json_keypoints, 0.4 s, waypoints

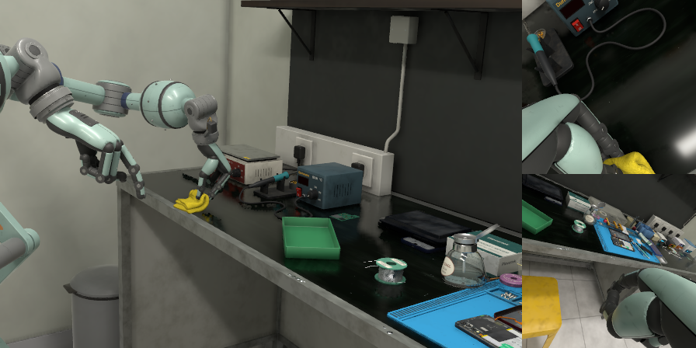R 488 -187 192, 1 0 -100, 100 9 1, 0, tips 33 78 94, 29 109 121, 5 40 64, -10 38 59. L 490 404 31, -31 -30 -90, -63 -64 43, 4, tips 14 -31 125, 24 -49 125, 6 -50 126, -10 -43 56. Camera 911 -1066 460, -18 95 -23, 98 20 4
{"right": {"points": [487.1, -186.9, 312.1, 478.4, -187.9, 192.0, 498.3, -186.0, 192.2], "thumb": [32.9, 78.0, 94.5], "index": [28.7, 109.5, 121.4], "middle": [5.4, 40.1, 63.9], "ring": [-10.0, 37.5, 58.6]}, "left": {"points": [526.8, 440.3, 139.4, 482.3, 396.5, 36.2, 497.4, 411.8, 25.9], "thumb": [14.1, -31.1, 125.5], "index": [24.0, -49.2, 125.4], "middle": [6.2, -50.4, 125.7], "ring": [-9.8, -43.2, 55.6]}}

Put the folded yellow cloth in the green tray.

{"right": {"points": [487.1, -186.7, 312.3, 478.5, -187.8, 192.2, 498.4, -185.9, 192.4], "thumb": [32.9, 77.9, 94.4], "index": [28.9, 109.2, 121.7], "middle": [5.3, 39.9, 64.4], "ring": [-10.0, 37.7, 58.8]}, "left": {"points": [552.6, 466.6, 140.1, 509.6, 424.2, 35.9, 522.3, 437.1, 27.4], "thumb": [16.7, -51.7, 119.2], "index": [21.3, -40.7, 122.5], "middle": [6.0, -43.0, 121.9], "ring": [-9.8, -43.3, 55.6]}}
